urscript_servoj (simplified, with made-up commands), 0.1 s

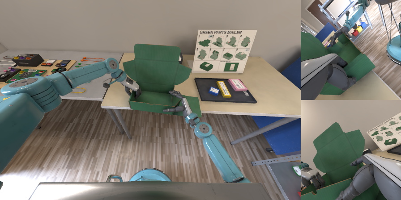R joints 2 18 -15 105 89 -12 -3, 505 -102 866, 41 89 -20, 90 -35 26, 96, tips 15 -14 122, 21 103 125, 10 113 123. L joints 83 25 -87 61 110 -64 -68, 564 107 837, 1 6 -100, 9 99 7, 4, tips 14 -40 122, 19 -57 124, 5 -59 123. Torso joints 270. Base. Head 0 52. Camera 157 0 1318, 62 0 -79, 0 -100 0
right: servoj([0.0346, 0.3131, -0.2695, 1.8307, 1.5547, -0.2008, -0.0513])
right: rq_move(0)
right: set_thumb([0.015, -0.014, 0.122])
right: set_index([0.021, 0.103, 0.125])
right: set_middle([0.010, 0.113, 0.123])
left: servoj([1.4555, 0.4282, -1.5226, 1.0681, 1.9240, -1.1194, -1.1893])
left: rq_move(246)
left: set_thumb([0.014, -0.040, 0.122])
left: set_index([0.019, -0.057, 0.124])
left: set_middle([0.005, -0.059, 0.123])
set_torso([0.270])
set_base([0.000, 0.000, 0.0000])
set_head([0.0014, 0.9046])

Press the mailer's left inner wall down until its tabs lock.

right: servoj([0.0372, 0.3151, -0.2757, 1.8173, 1.5398, -0.2026, -0.0176])
right: set_thumb([0.015, -0.013, 0.123])
right: set_index([0.021, 0.105, 0.125])
right: set_middle([0.004, 0.106, 0.125])
left: servoj([1.4720, 0.3903, -1.5580, 1.0420, 1.8795, -1.1310, -1.1502])
left: rq_move(255)
left: set_thumb([0.019, -0.069, 0.107])
left: set_index([0.020, -0.036, 0.114])
left: set_middle([0.005, -0.047, 0.118])
set_base([0.000, 0.000, -0.0003])
